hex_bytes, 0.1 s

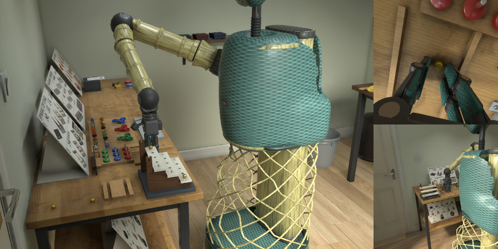R -167 688 1489, 0 100 0, -27 0 96, 29. Base. Camera 711, -1 36 93, 100 3 0

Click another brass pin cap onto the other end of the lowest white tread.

7FD7FE807800800800BD7800800800
